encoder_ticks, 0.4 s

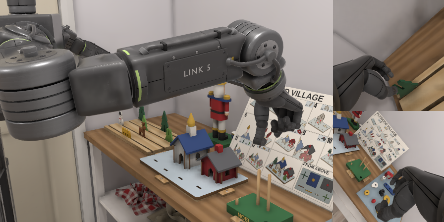R joints 65 82 -59 98 100 -62 -22, 501 -399 1047, 0 0 -100, 83 56 0, 24, tips 13 14 91, 14 65 91, 5 36 62, -9 34 55, -18 33 50. L joints 97 90 -132 68 116 -19 -15, 413 678 869, 4 1 -100, -93 -35 -4, 20, tips 13 -23 105, 20 -56 105, 5 -56 105, -8 -34 55, -18 -33 50. Torso joints 746. Base. Camera 203 -954 1280, 19 94 -27, 98 -21 -4
2791,2977,1378,3159,3189,1339,1801,24,13,14,91,14,65,91,5,36,62,-9,34,55,-18,33,50,3157,3069,544,2820,3366,1831,1883,20,13,-23,105,20,-56,105,5,-56,105,-8,-34,55,-18,-33,50,746,0,0,2048

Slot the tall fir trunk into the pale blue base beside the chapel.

2791,2977,1378,3159,3188,1339,1801,25,13,13,91,14,65,91,5,37,62,-9,34,55,-18,33,49,3124,3045,529,2800,3456,1861,1822,20,13,-23,104,20,-56,105,5,-56,105,-8,-34,55,-18,-33,50,746,0,0,2048
